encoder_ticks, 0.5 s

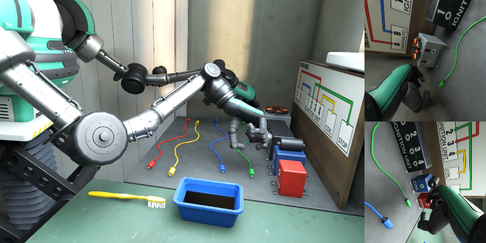R joints 43 4 -42 84 -19 -97 22, 574 -103 71, -1 -55 -83, 100 -1 0, 14, tips 17 26 106, 17 68 108, 6 43 74, -10 40 66, -21 39 60. L joints 48 24 -30 72 5 -63 -7, 686 302 70, 19 56 -81, -95 31 0, 14, tips 17 -26 106, 17 -67 108, 6 -43 75, -10 -40 66, -21 -39 60. Torso joints 274. Base. Camera 362 -631 329, 7 95 -32, 100 -7 1
2540,2089,1568,3003,1827,948,2298,14,17,26,106,17,68,108,6,43,74,-10,40,66,-21,39,60,2592,2318,1705,2871,2107,1328,1963,14,17,-26,106,17,-67,108,6,-43,75,-10,-40,66,-21,-39,60,274,0,0,2048

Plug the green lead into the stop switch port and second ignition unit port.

2530,2084,1561,2972,1822,982,2314,14,18,27,107,17,68,108,6,43,75,-10,41,66,-21,40,60,2584,2308,1704,2842,2092,1355,1983,14,18,-27,107,17,-67,107,6,-43,75,-10,-40,66,-21,-40,59,274,0,0,2048
